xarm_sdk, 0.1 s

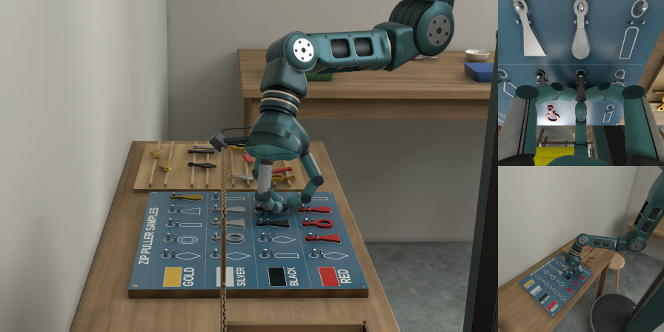R 358 201 819, -9 0 -100, -49 -87 5, 17, tips 0 -17 137, 14 8 137, -14 8 137. Base. Camera 461 1393 1302, -4 -94 -33, -100 4 2
arm.set_servo_cartesian([357.8, 200.7, 818.9, 177.1, 4.5, -29.8])
arm.set_gripper_position(97)
arm.move_thumb(0.0, -17.0, 136.5)
arm.move_index(14.5, 8.4, 136.7)
arm.move_middle(-14.3, 8.3, 137.0)
base.move(0.0, 0.0, 0.0)

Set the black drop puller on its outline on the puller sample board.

arm.set_servo_cartesian([357.8, 200.9, 817.3, 177.2, 4.4, -29.9])
arm.set_gripper_position(10)
arm.move_thumb(0.0, -14.4, 135.6)
arm.move_index(11.5, 5.4, 134.2)
arm.move_middle(-12.3, 7.2, 135.8)
base.move(-0.1, 0.0, 0.0)
